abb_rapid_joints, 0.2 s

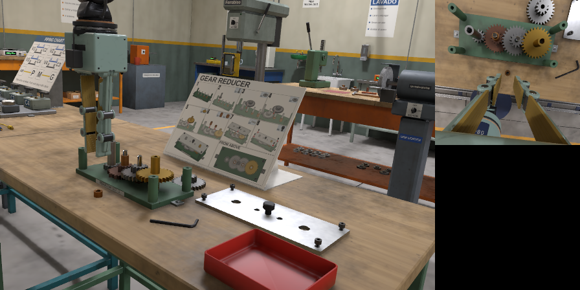R joints 14 18 136 0 26 -14, 510 -122 127, 1 0 -100, 0 -100 0, 33. Torso joints 81. Base. Camera 36 -883 356, 74 63 -24, 66 -75 7
MoveAbsJ [14.3,17.7,135.6,0.1,26.1,-14.5], vmax, fine, tool0;
g_MoveTo 32.9;
Set_torso [81.2];
Set_base [0.0,0.0,0.0];

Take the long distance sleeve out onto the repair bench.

MoveAbsJ [13.0,18.0,132.9,0.1,28.9,-13.2], vmax, fine, tool0;
Set_base [-0.2,-0.1,0.0];
